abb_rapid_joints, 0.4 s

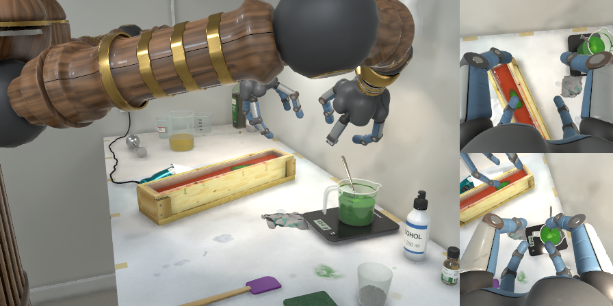R joints 39 103 -100 90 135 -44 90, 786 -8 296, 13 70 -70, 57 -63 -52, 60, tips 0 -40 179, 40 0 178, 0 40 179, -40 0 179. L joints 62 95 -87 118 -110 73 11, 735 283 259, 50 -3 -87, 56 -76 35, 133, tips 0 76 179, 76 0 179, 0 -77 179, -76 0 179. Torso joints 385. Camera 219 -895 572, 27 91 -31, 95 -30 -3
T_ROB_R: MoveAbsJ [39.3,103.4,-100.1,90.4,135.1,-43.6,90.4], vmax, fine, tool0;
T_ROB_R: g_MoveTo 60.5;
T_ROB_R: Set_thumb [0.0,-40.0,179.0];
T_ROB_R: Set_index [40.2,-0.5,178.5];
T_ROB_R: Set_middle [0.1,40.1,178.6];
T_ROB_R: Set_ring [-39.8,0.1,179.0];
T_ROB_L: MoveAbsJ [61.8,94.6,-87.3,118.4,-109.6,72.5,11.0], vmax, fine, tool0;
T_ROB_L: g_MoveTo 133.4;
T_ROB_L: Set_thumb [0.0,76.2,178.8];
T_ROB_L: Set_index [76.4,0.1,178.5];
T_ROB_L: Set_middle [0.2,-76.8,178.6];
T_ROB_L: Set_ring [-76.4,0.1,178.7];
Set_torso [385.3];

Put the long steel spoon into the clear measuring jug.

T_ROB_R: MoveAbsJ [40.2,103.9,-99.3,91.0,135.9,-44.6,90.1], vmax, fine, tool0;
T_ROB_R: g_MoveTo 60.1;
T_ROB_R: Set_thumb [0.0,-39.3,178.6];
T_ROB_R: Set_index [40.3,-0.4,178.4];
T_ROB_R: Set_middle [0.2,40.2,178.5];
T_ROB_R: Set_ring [-40.4,-0.3,178.5];
T_ROB_L: g_MoveTo 133.0;
T_ROB_L: Set_thumb [0.0,76.1,178.8];
T_ROB_L: Set_index [76.9,0.1,178.5];
T_ROB_L: Set_middle [0.3,-76.5,178.6];
T_ROB_L: Set_ring [-76.1,0.1,178.7];
